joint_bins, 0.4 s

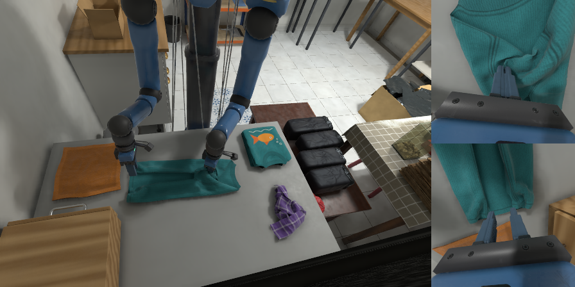R joints 4 1 117 5 -105 77, 472 -226 91, 23 6 -97, 95 18 24, 30. L joints -20 -2 110 0 -107 -86, 395 98 27, 0 0 -100, 96 -28 0, 2. Torso joints 670. Base. Camera 888 54 900, -59 5 -81, -5 99 10

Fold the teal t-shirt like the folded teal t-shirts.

128 128 128 128 128 128 81 125 116 150 121 129 178 0 128 128 128 128
